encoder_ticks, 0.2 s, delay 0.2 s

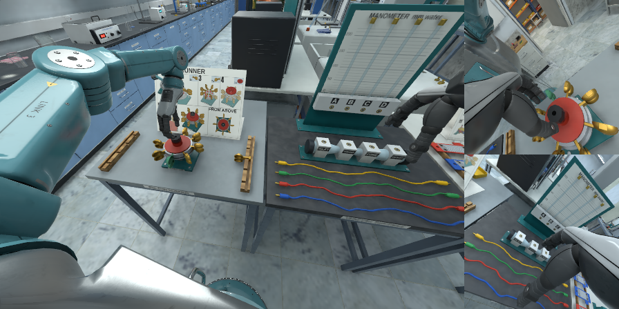R joints 106 53 -73 117 72 -92 61, 497 -222 1147, 0 0 -100, 100 0 0, 96, tips 15 -12 123, 21 106 124, 4 106 125. L joints 107 35 -118 45 124 -115 -159, 496 378 1007, 0 0 -100, 98 22 0, 53, tips 15 -13 125, 21 -80 125, 4 -81 125. Torso joints 310. Base. Camera 142 26 1365, 64 23 -74, 34 -94 0
3249,2655,1215,3375,2869,1006,2737,96,15,-12,123,21,106,124,4,106,125,3262,2445,706,2565,3463,738,238,53,15,-13,125,21,-80,125,4,-81,125,310,0,0,2048

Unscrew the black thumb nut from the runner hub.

3249,2655,1215,3375,2869,1006,2737,96,15,-12,123,21,106,124,4,106,125,3224,2447,715,2567,3450,771,234,41,15,-21,124,21,-74,124,4,-76,124,310,0,0,2048
